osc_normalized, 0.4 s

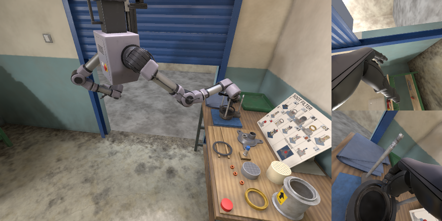R 702 -344 948, 16 5 -99, 88 45 16, 3, tips 16 37 124, 21 56 126, 5 54 126, -12 43 56, -28 40 51. L -87 463 889, -83 26 -49, -21 -96 -16, 96, tips 15 12 123, 26 -105 124, 5 -106 125, -16 -106 122, -40 -102 103. Base. Camera -248 -934 1543, 45 71 -54, 85 -52 1

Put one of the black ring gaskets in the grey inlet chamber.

[-0.001, 0.000, -0.053, 0.000, 0.000, 0.000, 1.00, 0.000, 0.000, 0.000, 0.000, 0.000, 0.000, 0.000, 0.000, 0.000, 0.000, 0.000, 0.000, 0.000, 0.000, 0.000, 0.000, 0.000, 0.000, 0.000, 0.000, 0.000, -1.00, 0.000, 0.000, 0.000, 0.000, 0.000, 0.000, 0.000, 0.000, 0.000, 0.000, 0.000, 0.000, 0.000, 0.000, 0.000, 0.000, 0.000, 0.000]
